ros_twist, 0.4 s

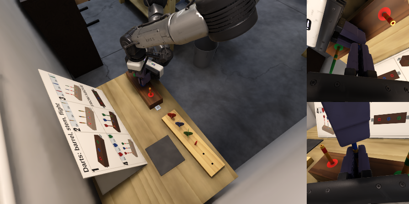R 519 121 69, 92 40 1, 40 -92 0, 7. L 521 120 119, 0 0 -100, 73 68 0, 5. Camera 687 592 702, -21 -47 -86, -86 50 -6

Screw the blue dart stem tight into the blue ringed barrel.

right_twist: {linear: {x: 0.000, y: 0.000, z: 0.000}, angular: {x: 0.00, y: 0.00, z: 0.00}}
right_gripper: {position: 0.000}
left_twist: {linear: {x: 0.000, y: 0.000, z: 0.000}, angular: {x: -0.02, y: 0.01, z: -0.32}}
left_gripper: {position: 0.020}
